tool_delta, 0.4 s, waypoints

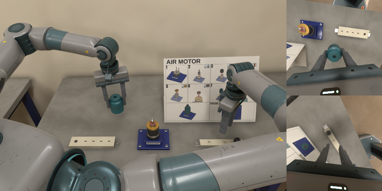R 290 699 603, -1 100 0, -68 -1 -74, 40. L -154 644 714, 0 100 0, -97 0 -23, 58. Base. Camera 1654, -4 65 76, 100 6 0

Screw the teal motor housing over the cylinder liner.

R548465540501501487500 L578407465501500444490 B500500500
